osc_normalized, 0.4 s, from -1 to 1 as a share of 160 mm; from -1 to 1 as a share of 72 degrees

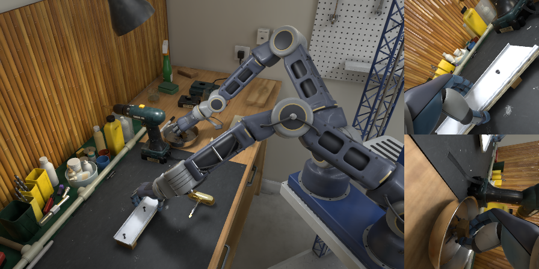R 510 -625 39, 13 -60 -79, 98 21 0, 16, tips 12 24 105, 17 53 106, 3 52 105, -10 46 102. L 739 -311 31, 8 -10 -99, -65 75 -12, 55, tips 13 -6 105, 18 -74 106, 3 -74 105, -11 -74 102. Camera 866 375 787, -33 -74 -59, -91 42 -1

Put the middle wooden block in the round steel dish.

[0.000, 0.000, 0.000, 0.000, 0.000, 0.000, 0.97, 0.000, 0.000, 0.000, 0.000, 0.000, 0.000, 0.000, 0.000, 0.000, 0.000, 0.000, 0.000, 0.000, 0.014, -0.004, 0.000, 0.000, 0.000, 0.00, 0.000, 0.000, 0.000, 0.000, 0.000, 0.000, 0.000, 0.000, 0.000, 0.000, 0.000, 0.000]
